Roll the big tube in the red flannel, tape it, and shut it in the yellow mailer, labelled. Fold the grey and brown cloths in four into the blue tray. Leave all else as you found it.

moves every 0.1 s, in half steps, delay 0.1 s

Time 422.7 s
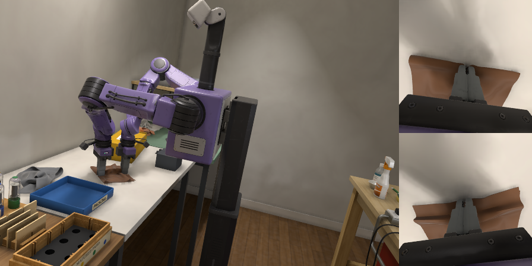C513 R434645595500600500558500418003e453523642 L412645579502600502443500582004e420546507

Re511568572
Re516586583
Re523596583
Re530604579
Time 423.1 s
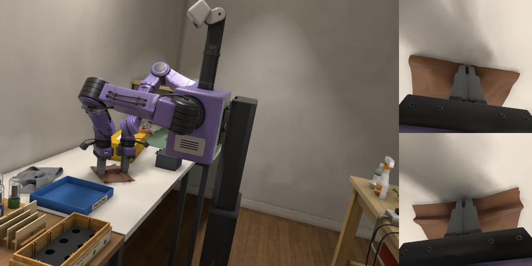C513 R434645594500600500558500418003e455531650 L412645579502600502443500582004e420546507

Re534606571
Re534606559
Re538604551
R499494504 L500494500
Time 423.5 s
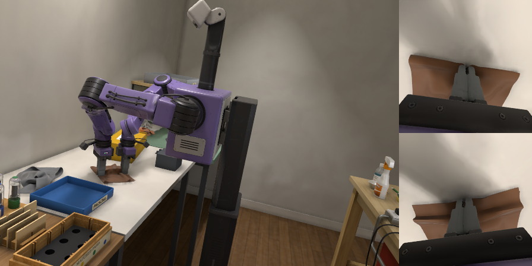C513 R434645594500600500558500419003e459546661 L412645579502600502443500582004e420546507

R499480504 L500480500
R499454502 L500458500
R500430500499500502500 L500436500e501462483
R502412499 L500422500e502458479
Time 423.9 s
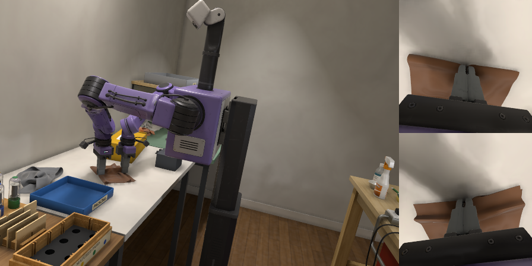C513 R434643595500600500558500418003e463553666 L411643579502600502443500582004e420544507

R502406499497500503500 L502416499
R502406499 L500414500
R501406498499500502500e518452511 L500414500
R507406489e515454508 L505416494
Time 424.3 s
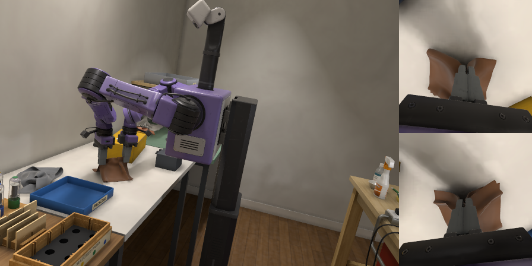C513 R434629595498600499558500418003e466545668 L411630579502600502443499582004e420537504

R513408481 L509416489
R515420466498502501500 L515418481
R509434453498506499500 L515420475e511456461
R496456437495512497500 L505438461498506499500
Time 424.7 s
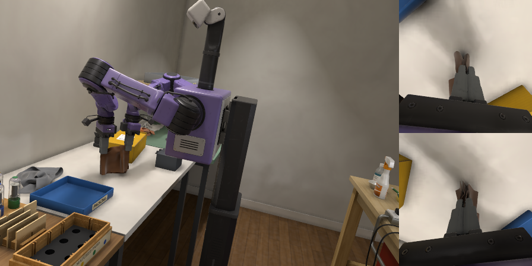C513 R435615593497600498557500418003e467538669 L412617578502600502443500582004e422529500

R482474424495518497500 L489458449497512497500
R473488414495522497500e445488433 L472480435494518495500
R469494409493524498500e445496429 L462490428493522496500
R468498407493524498500e447502428 L456496423493526496500
